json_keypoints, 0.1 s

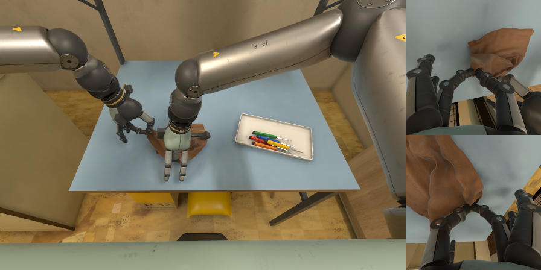R 419 99 36, -8 26 -96, -98 -18 4, 0, tips 0 -14 144, 23 82 143, 0 2 146, -23 77 145. L 494 190 73, 0 -28 -96, 0 -96 28, 0, tips 0 11 145, 23 -78 145, 0 -5 147, -23 -77 145. Base. Camera 127 1 573, 57 -1 -82, -1 -100 0
{"right": {"points": [429.5, 68.1, 151.4, 429.2, 100.9, 35.6, 409.5, 97.4, 36.3], "thumb": [0.0, -13.8, 144.3], "index": [23.0, 81.7, 143.3], "middle": [0.0, 2.3, 146.1], "ring": [-23.0, 77.3, 144.9]}, "left": {"points": [494.3, 224.3, 188.4, 493.8, 180.7, 76.2, 493.9, 199.9, 70.5], "thumb": [0.0, 11.3, 144.7], "index": [23.0, -78.0, 145.3], "middle": [0.0, -5.4, 146.8], "ring": [-23.0, -77.3, 144.9]}, "base": [0.0, 0.0, 0.000]}

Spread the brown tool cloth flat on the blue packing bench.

{"right": {"points": [430.8, 62.8, 160.5, 430.2, 95.5, 44.7, 410.4, 92.5, 45.6], "thumb": [0.0, 11.6, 130.5], "index": [23.0, 77.4, 145.0], "middle": [0.0, -32.7, 119.3], "ring": [-23.0, 77.4, 144.8]}, "left": {"points": [494.4, 223.9, 188.3, 493.9, 180.5, 76.0, 493.9, 199.7, 70.4], "thumb": [0.0, -14.9, 129.9], "index": [23.0, -78.7, 144.8], "middle": [0.0, 32.3, 119.1], "ring": [-23.0, -77.4, 144.8]}, "base": [0.0, -0.1, 0.000]}
